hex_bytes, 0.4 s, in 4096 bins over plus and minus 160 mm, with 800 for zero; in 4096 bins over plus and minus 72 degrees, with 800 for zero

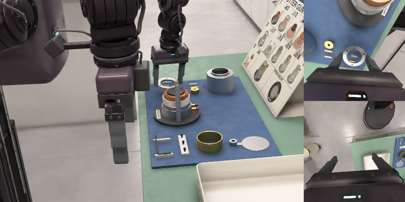R -67 358 617, 0 100 0, 4 0 100, 110. L 10 615 1387, -10 99 10, -97 -8 -25, 71. Base. Camera 672, -3 44 90, 100 7 0

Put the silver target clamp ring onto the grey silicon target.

8068047FD8008008000009F788A4E582B83B813728800800800
